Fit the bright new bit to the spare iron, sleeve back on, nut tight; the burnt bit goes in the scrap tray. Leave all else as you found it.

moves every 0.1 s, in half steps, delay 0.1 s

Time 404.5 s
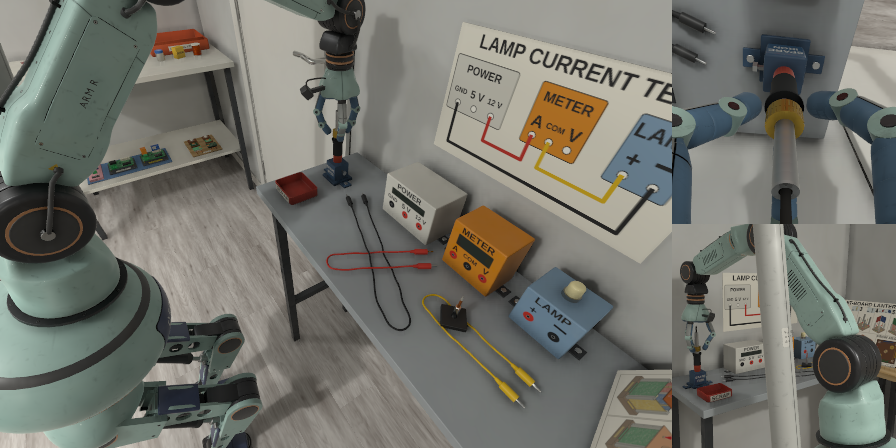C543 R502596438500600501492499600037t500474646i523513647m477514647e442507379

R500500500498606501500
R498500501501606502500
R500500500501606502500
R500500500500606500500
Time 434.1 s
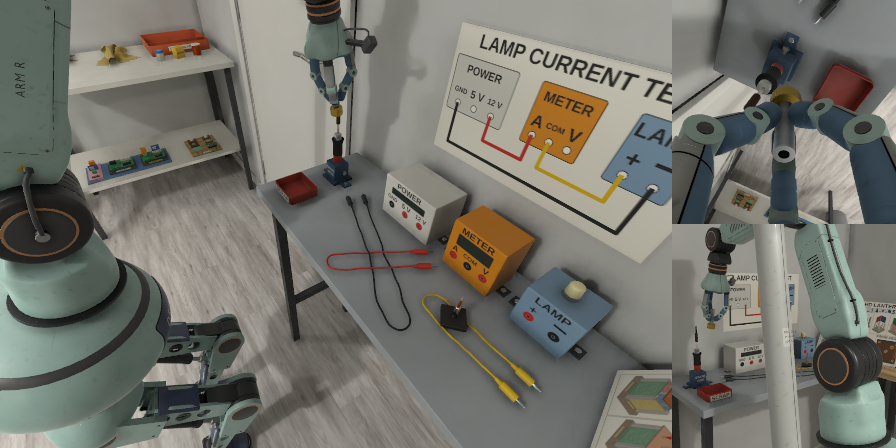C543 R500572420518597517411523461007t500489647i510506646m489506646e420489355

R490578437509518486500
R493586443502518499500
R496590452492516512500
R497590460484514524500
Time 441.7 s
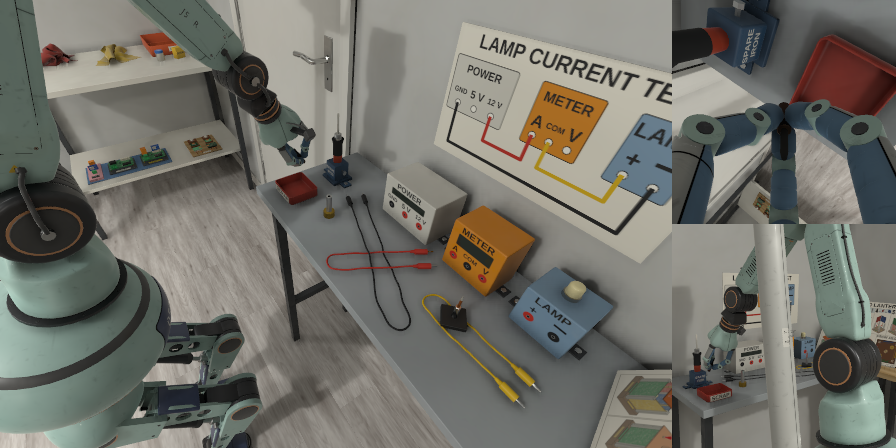C543 R478607422532587538417545467004t500491646i509505646m491505646e417488355

R495540498496498506500i484493491m515490490
R497518499495498504500
hold
hold
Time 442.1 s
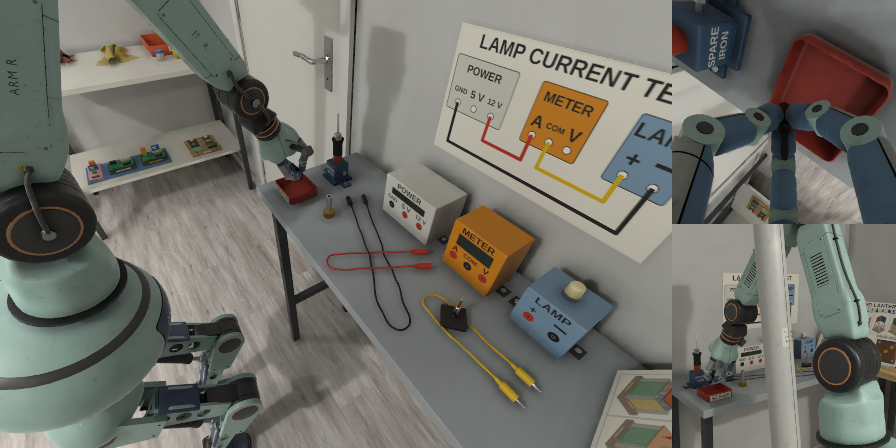C543 R477614422530588536417543465004t500491646i508505646m491505646e422490359

Rt500508496i490495494m510492494
R502508499
R501524502
R499536503i490494494m512493493
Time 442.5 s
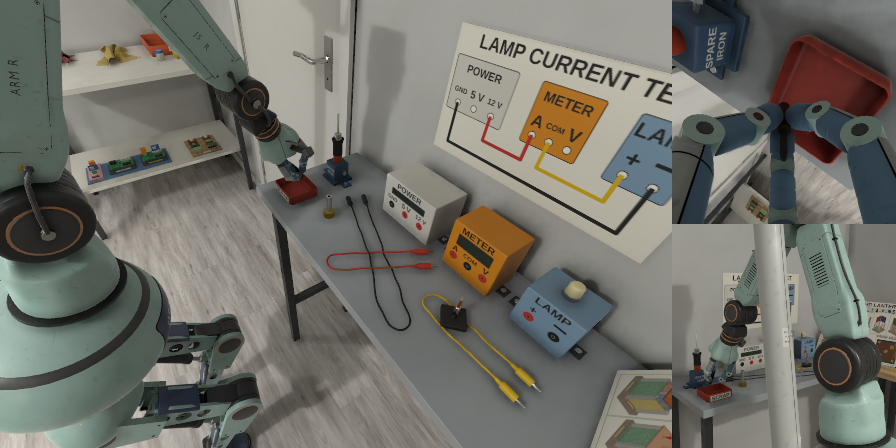C543 R477616422530588536417542465004t500490646i508506646m489504647e423491361

R499538503
R498528501
hold
R500502500
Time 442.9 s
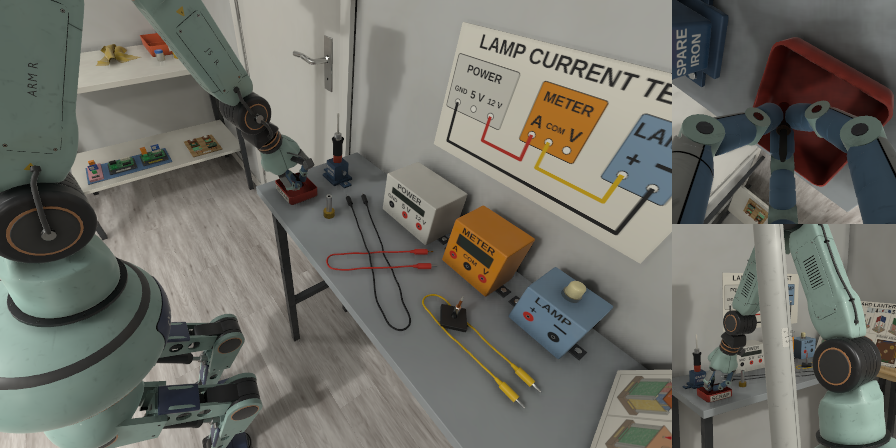C543 R477622422530588536416542465004t500490646i508505646m490504647e427493364

hold
hold
Rt500504498i495497497m506497496
Rt500501500i499500500m501500500
Rt500498500i502501500m498501500
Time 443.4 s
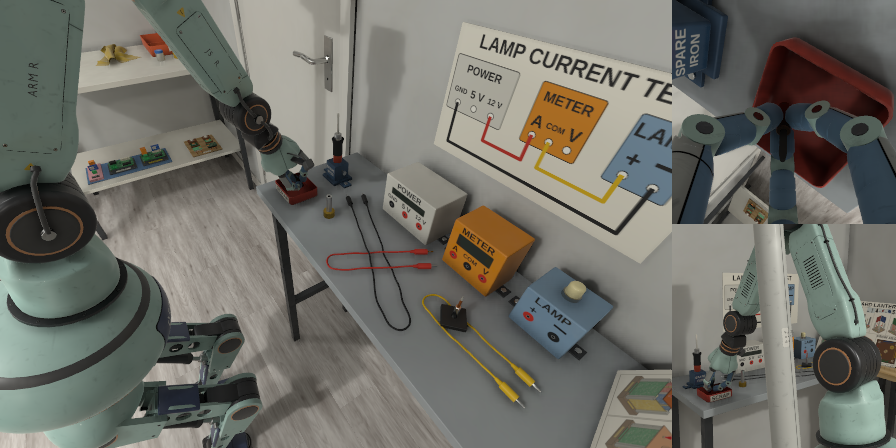C543 R477622422530588536417543465005t500490646i508505646m489505647e427493364

Rt500496500i504502500m497502500
Rt500492499i507504499m493504499
Rt500492500i507504500
Ri505502500m496503500
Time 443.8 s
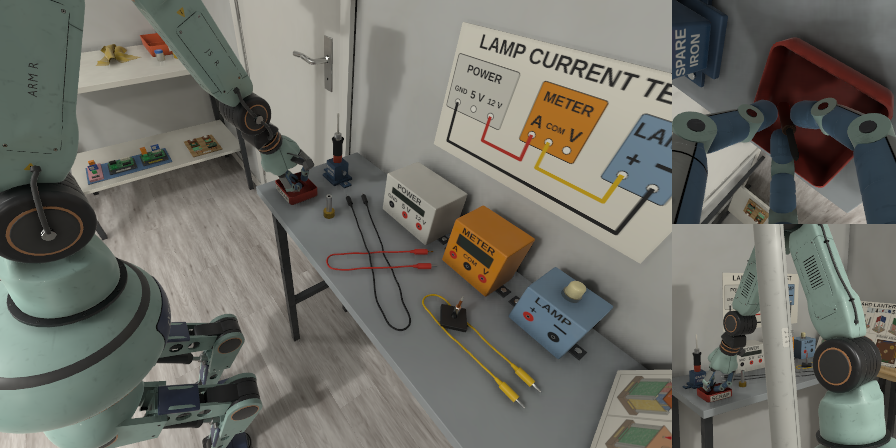C543 R477622422530588536417543465019t500483646i514509646m484508646e427493364

hold
R500494500m501501500
R500480500
R500468500
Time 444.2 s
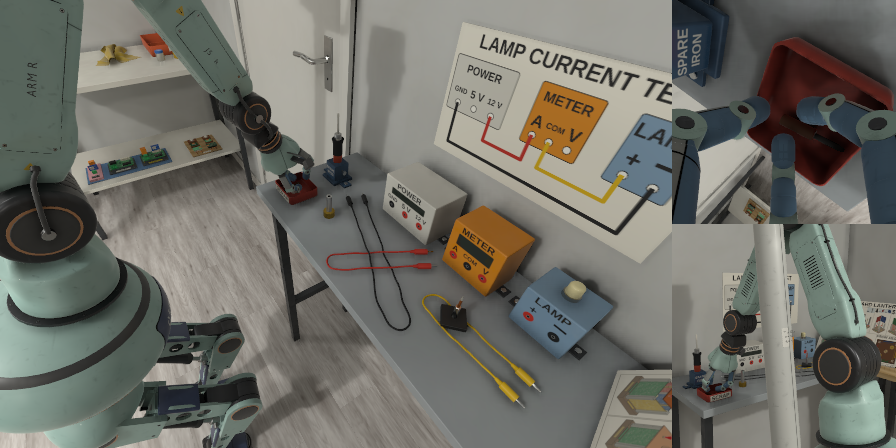C543 R477621422530588536416542465023t500480646i516509646m483510646e427493364

R499464498
R508460488502504495500
R524454469508510488500
R540452450510518487500
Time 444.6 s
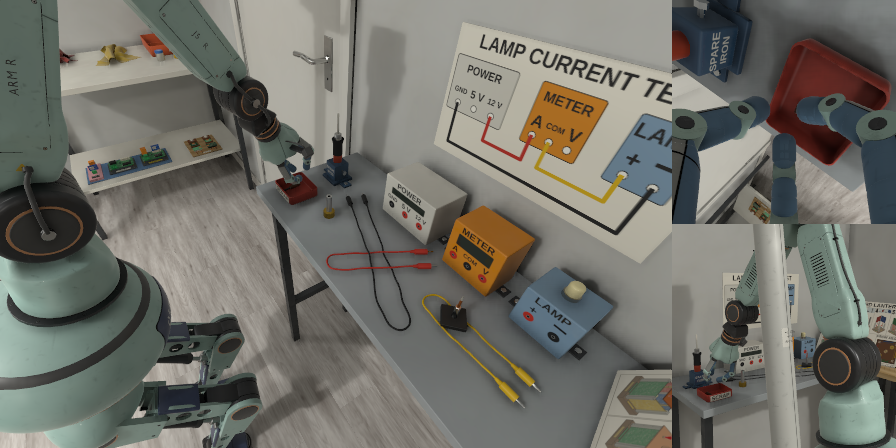C543 R479611419535586537417547469023t500480646i516509646m483510646e420489357

R552456435506522489500
R560464427502524493500
R563470426499526496500
R566474422497526499500
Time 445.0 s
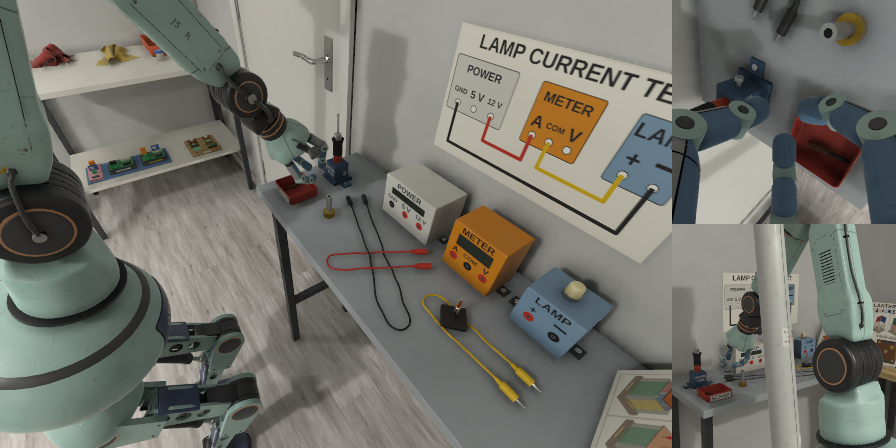C543 R491603405546583533416552485023t500480646i516509646m483510646e415486351

R568478417497526499500
R568482417497526499500
R570486415497526499500
R568490417495526498500
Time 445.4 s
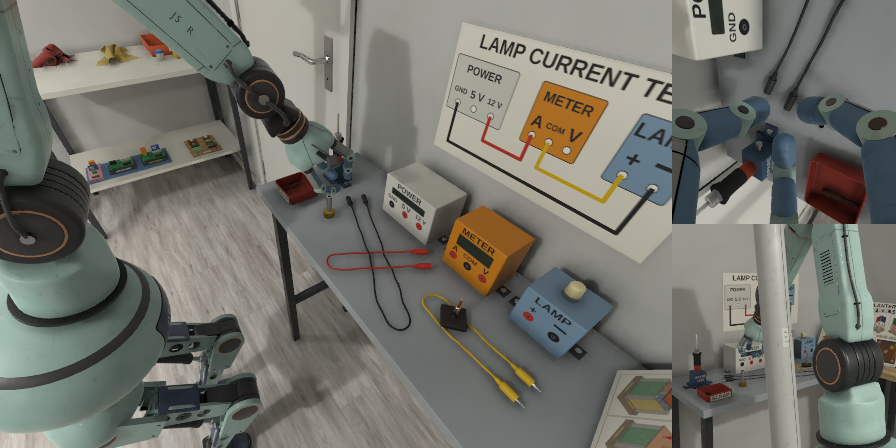C543 R504599390551583523415552499023t500480646i516509646m483510646e414486350

R570492417495526498500
R570494415496526501500
R570496415496524506500
R570498417492522514500
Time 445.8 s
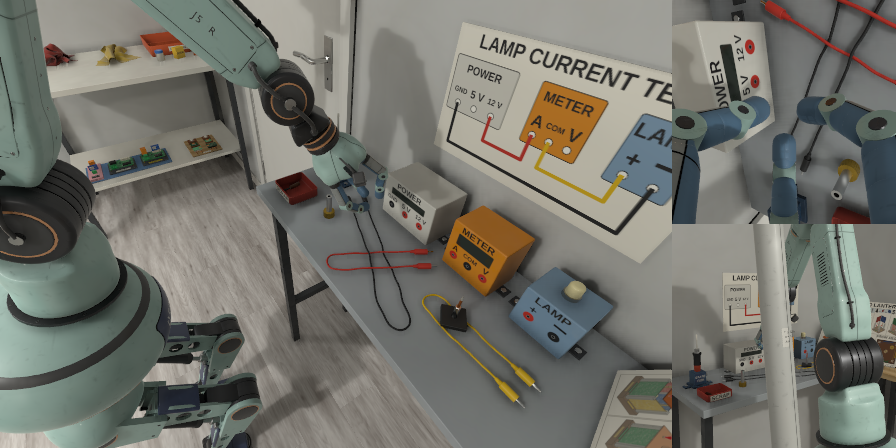C543 R519598373553584511416552514023t500480646i516509646m483510646e420488350

R570500421491522521500
R567502424491520527500
R565504425492518529500
R565506425495518530500
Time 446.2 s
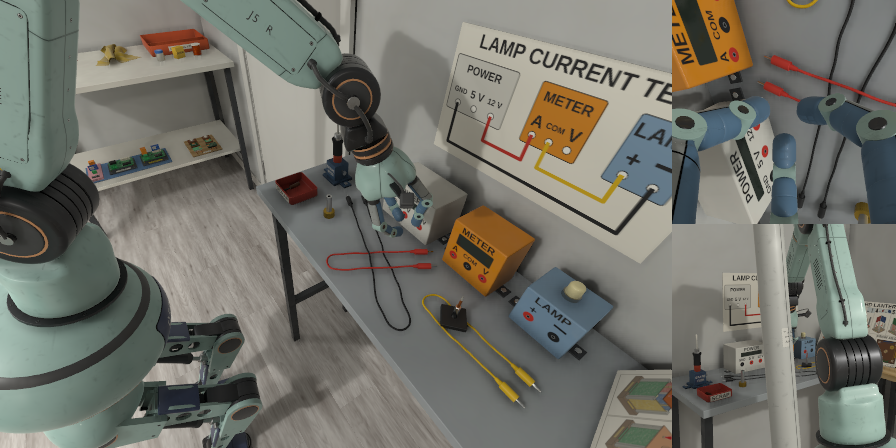C543 R535598353536593498410535525023t500480646i516509646m483510646e437495350

R566510427499516530500
R566516427502514532500
R564522428504512533500
R560528434505512530500
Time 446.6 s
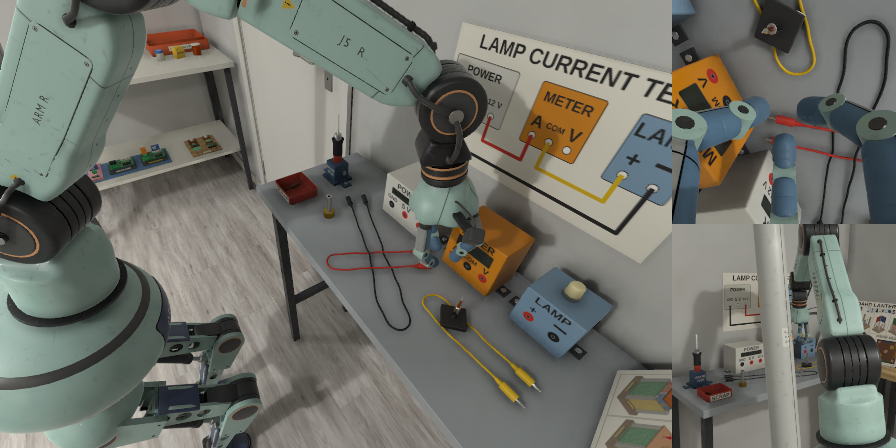C543 R547601339515599496407516534023t500480646i516509646m483510646e453504346

R547530449505510524500
R528526467504506516500
R512512487
hold
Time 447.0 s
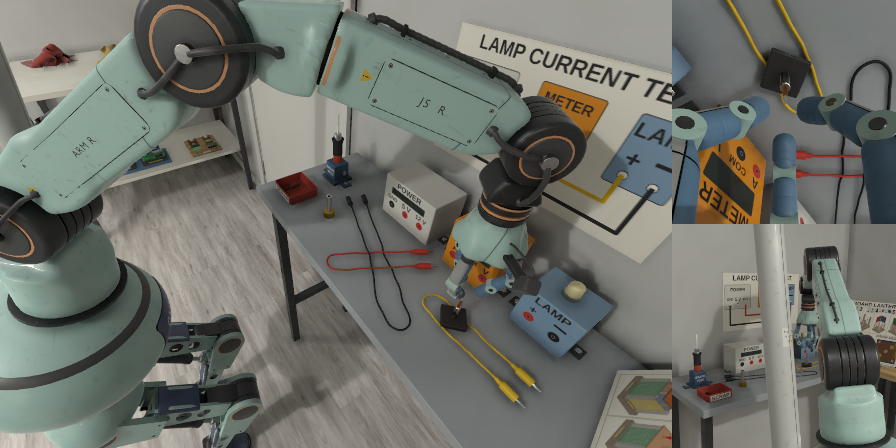C543 R555607330499600500408499540023t500480646i516509646m483510646e471523339

hold
hold
R500518500
R500538500
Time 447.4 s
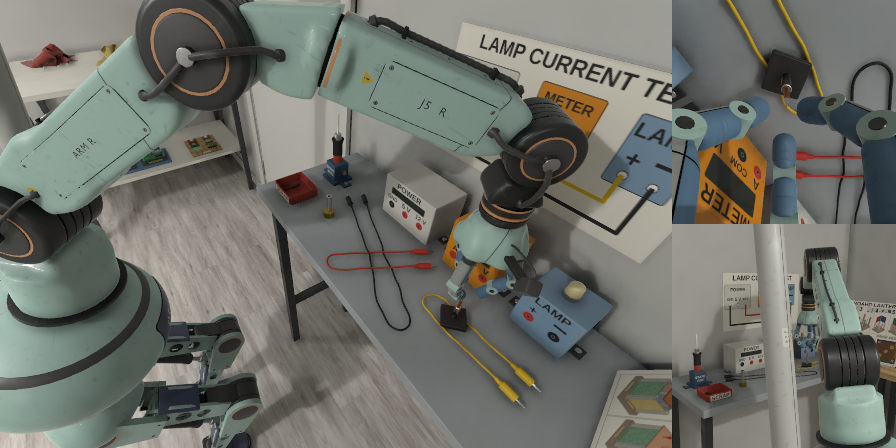C543 R555608330500600499408500540023t500480646i516509646m483510646e471523339

R498550501
R498550501
R497546499
R499538498
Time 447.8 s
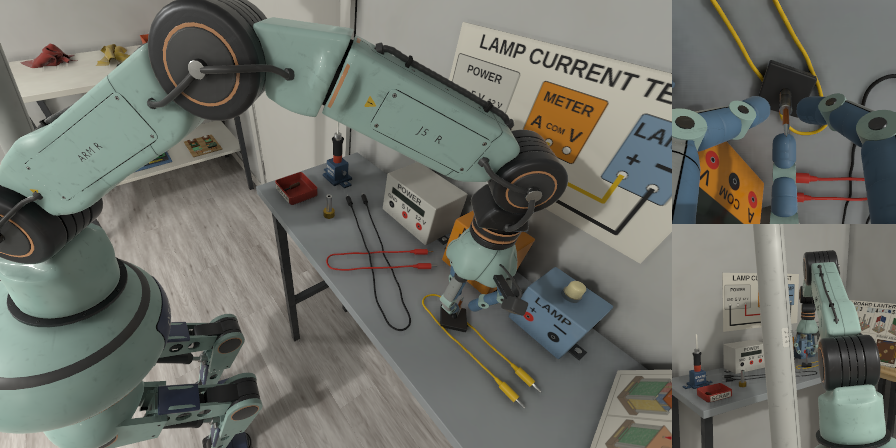C543 R554618330499600499408500540023t500480646i516509646m483510646e472525339

R500522500
hold
hold
hold
Rt500505500i497498500m504498500
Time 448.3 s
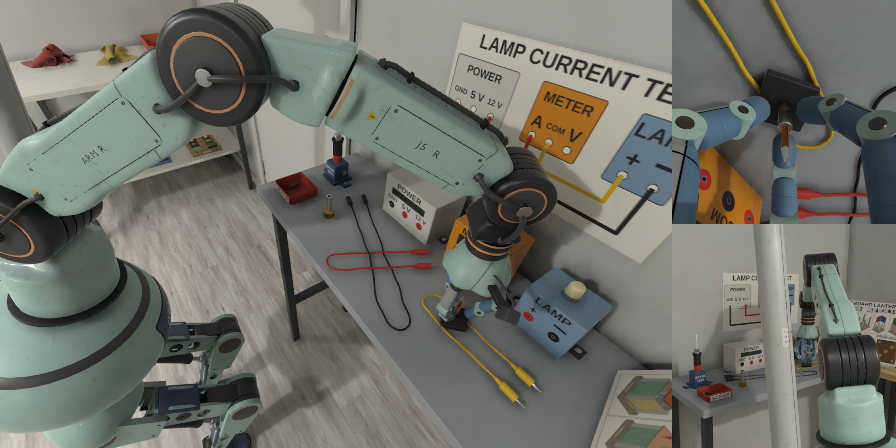C543 R554622330500600499408500540023t500480646i516509646m483510646e473527339

hold
Rt500505500i497498500
Rt500505500i496498500m504497500
Rt500505500
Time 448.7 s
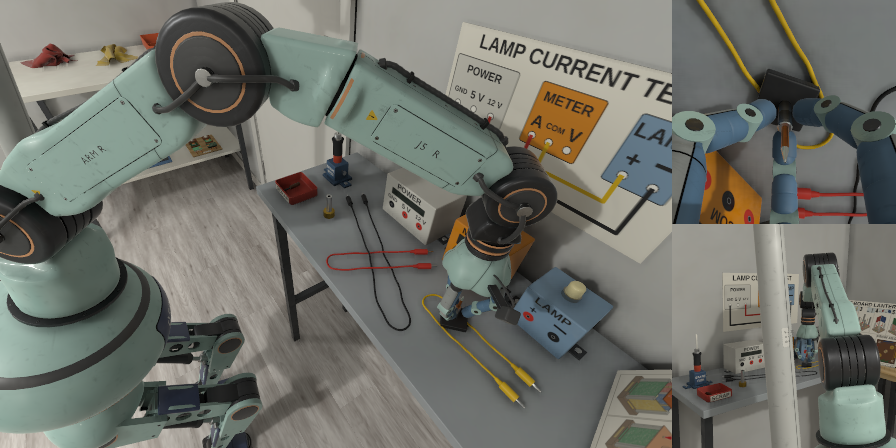C543 R554622330500600499408500540014t500486647i513507646m487508646e473527339

Rt500505500i496498500m504497500
Rt500505500i496498500m504498500
Rt500499500i501500500m504498500
Rt500502499i497498499m503499499
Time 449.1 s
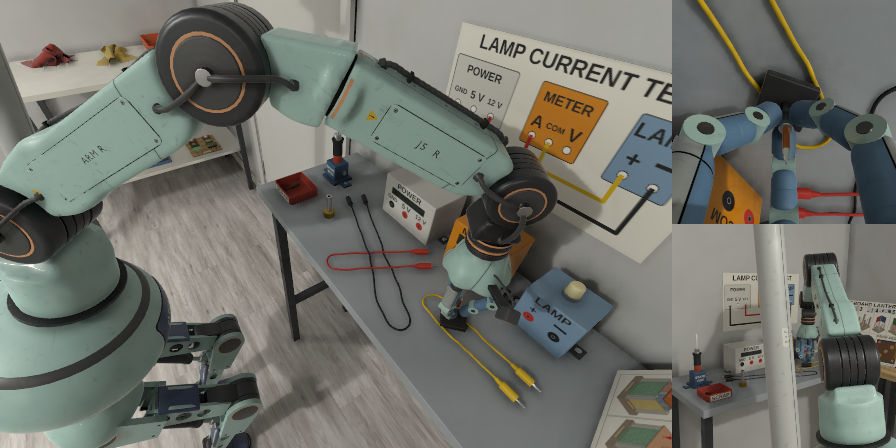C543 R554622330500600499408500540007t500490647i511507647m490506647e473527339

Rt500507496i491494495m508495495
Rt500511495i487493493m510494493
Rt500510495
R500494500
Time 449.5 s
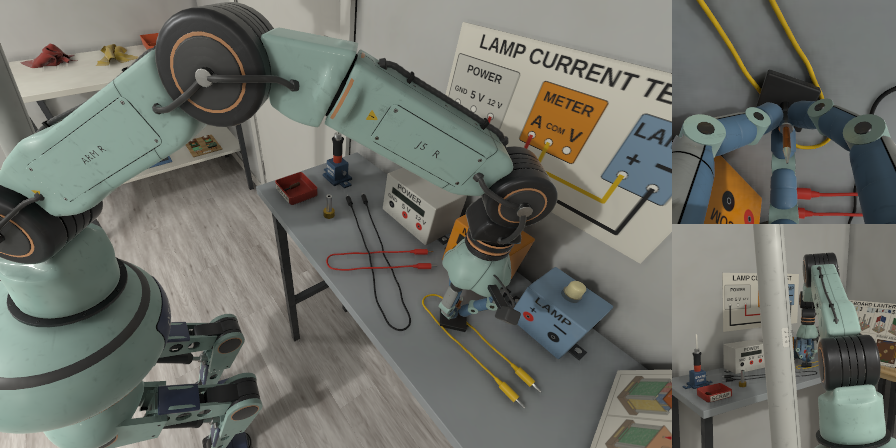C543 R554622330500600499408500540004t500491646i510506646m491504646e473527339

R500484500i489492493
R500476500m510496494
R500472500i490491493
R496458506500500494500
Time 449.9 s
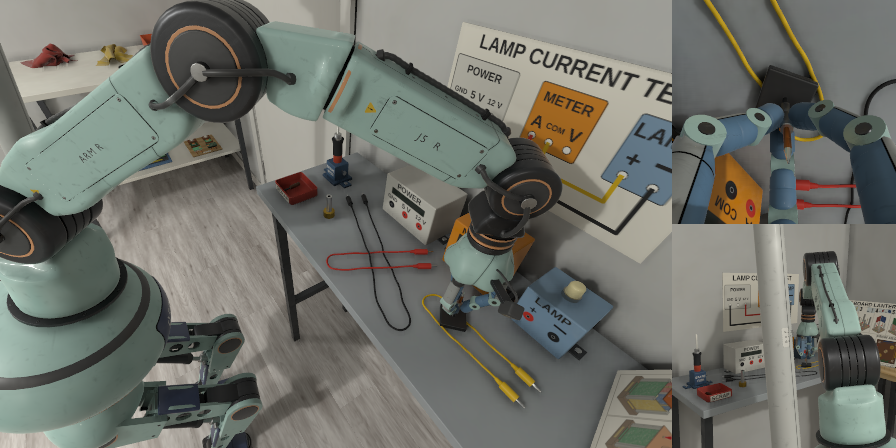C543 R554618330500600499408500540004t500491646i510507646m491504646e473526339

R488440520495496483500
R479426538492494475500m510497495
R471420552492492469500
R466422561493490466500
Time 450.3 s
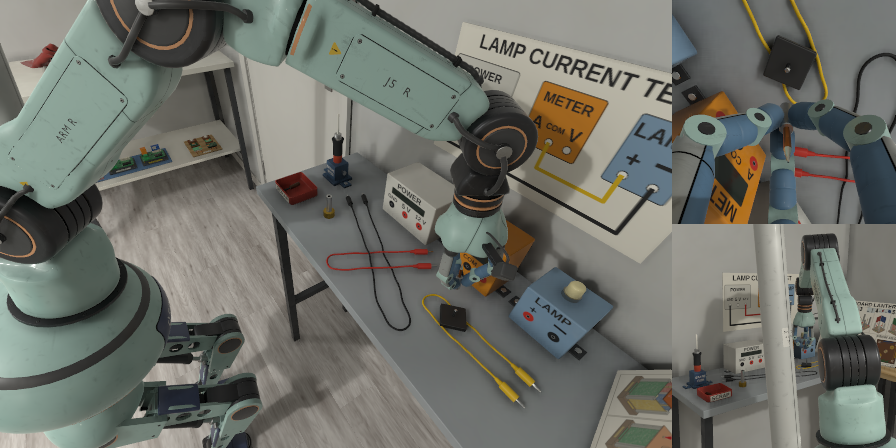C543 R552605335514599496408514537004t500491646i510506646m491504646e463514343

R462428568495488465500
R460436574499488466500
R459444576503486469500
R460452578505482470500i489490492m511497494
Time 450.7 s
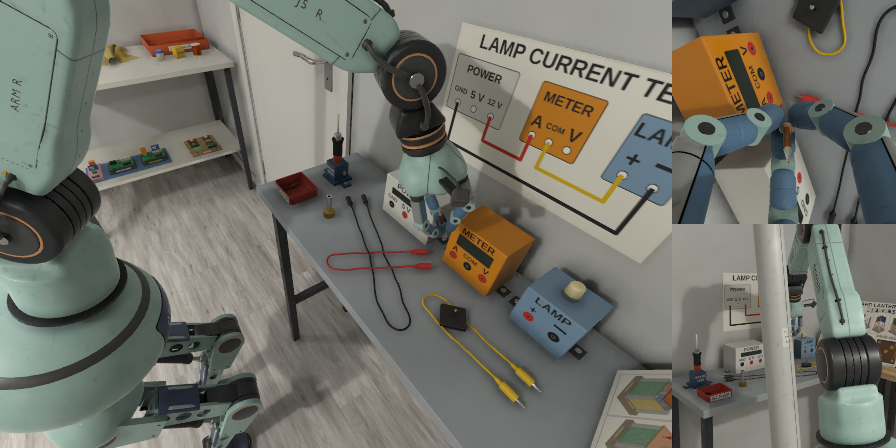C543 R544589350539592496412539528004t500491646i510506646m491504646e442497349

R459454581506480472500
R458458583506480478500t500510494i488489491m513496493
R456462586508480486500t500509495i489491492m511497494
R456464590506478493500
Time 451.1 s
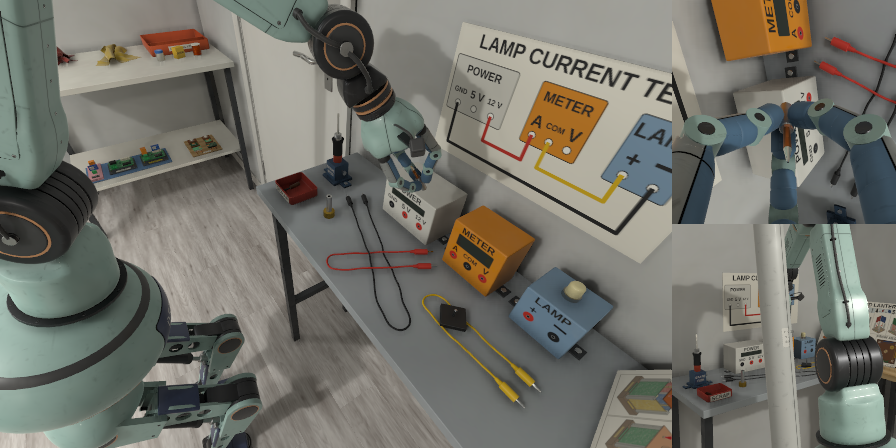C543 R535579368556583507418554518004t500491646i510506646m492504645e425489350

R456466590504478499500t500510495i487490491m512496493
R456470590500478506500t500511494i485489490m514495492
R459474591500476515500i484488490
R460478591497476520500
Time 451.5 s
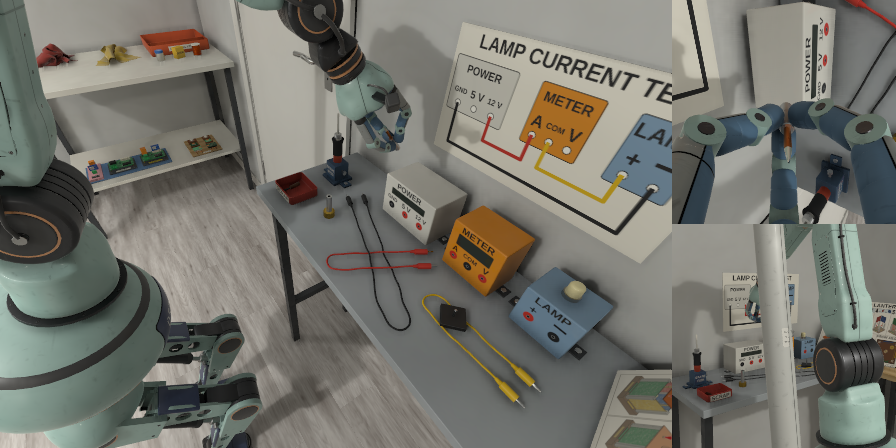C543 R524572391552584518415552503004t500491646i510506646m492504645e416487350

R462482588493478526500m514495492
R463484586490480530500
R465488585488478530500
R465492585488478530500
